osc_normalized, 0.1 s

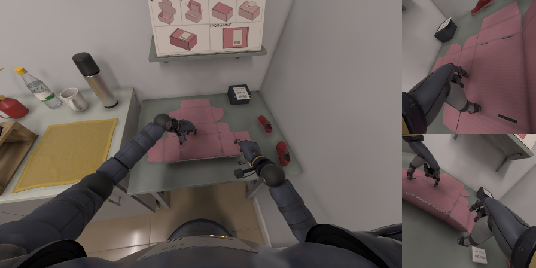R 447 -190 66, 36 15 -92, 92 7 38, 53, tips 15 1 124, 15 93 125, 6 44 74, -10 40 66, -22 39 60. L 577 38 16, 1 0 -100, -64 77 -1, 56, tips 15 2 124, 15 -93 125, 6 -44 74, -10 -40 66, -21 -39 59. Base. Head -3 54. Camera 116 -4 672, 59 -3 -81, -5 -100 0

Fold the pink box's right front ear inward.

[0.059, 0.002, -0.026, 0.008, -0.009, 0.009, -0.10, 0.000, 0.000, 0.000, 0.000, 0.000, 0.000, 0.000, 0.000, 0.000, 0.000, 0.000, 0.000, 0.000, 0.000, 0.000, 0.000, 0.000, 0.000, 0.000, 0.000, 0.000, 0.15, 0.000, -0.010, 0.000, 0.000, 0.000, 0.000, 0.000, 0.000, 0.000, 0.000, 0.000, 0.000, 0.000, 0.000, 0.000, 0.000, 0.000, 0.000, 0.000, 0.000]
